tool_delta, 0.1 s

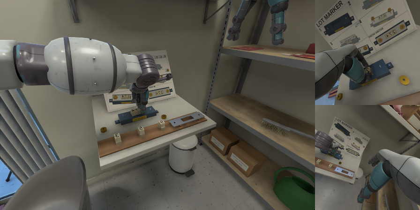R 266 24 425, 0 100 0, -30 0 96, 119, tips 21 -14 152, 30 130 154, 6 130 155. L -83 348 559, -2 100 2, 49 2 -87, 8, tips 22 -38 153, 24 -77 155, 9 -56 79. Camera 395, 0 51 86, 100 0 0

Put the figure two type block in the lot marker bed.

R500500500 L500500501500500500492t502491498i501510497m500500500
